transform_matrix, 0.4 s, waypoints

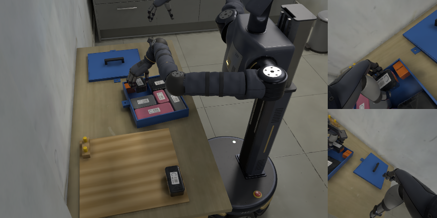R 344 -492 263, 0 0 -100, 100 0 0, 96, tips 15 -12 123, 21 106 124, 4 106 125, -13 107 122, -28 104 102. L 509 -176 99, -1 1 -100, -99 -12 0, 51, tips 15 -13 125, 20 -78 125, 3 -78 125, -12 -78 121, -28 -74 109. Base. Camera 595 1012 1040, -13 -72 -69, -98 17 0
right matrix: 0.001 1.000 -0.001 0.344 1.000 -0.001 0.001 -0.492 0.001 -0.001 -1.000 0.263; gripper: 0.096; thumb: 0.015 -0.012 0.123; index: 0.021 0.106 0.124; middle: 0.004 0.106 0.125; ring: -0.013 0.107 0.122; little: -0.028 0.104 0.102
left matrix: 0.120 -0.993 -0.006 0.509 -0.993 -0.120 0.010 -0.176 -0.010 0.005 -1.000 0.099; gripper: 0.051; thumb: 0.015 -0.013 0.125; index: 0.020 -0.078 0.125; middle: 0.003 -0.078 0.125; ring: -0.012 -0.078 0.121; little: -0.028 -0.074 0.109
base: 0.000 0.000 0.000

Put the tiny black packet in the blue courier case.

right matrix: 0.001 1.000 -0.001 0.344 1.000 -0.001 0.000 -0.491 0.000 -0.001 -1.000 0.263
left matrix: 0.116 -0.993 -0.002 0.510 -0.993 -0.116 0.003 -0.176 -0.003 0.001 -1.000 0.096; gripper: 0.036; thumb: 0.015 -0.043 0.119; index: 0.020 -0.061 0.122; middle: 0.004 -0.068 0.123; ring: -0.012 -0.075 0.121; little: -0.027 -0.074 0.109
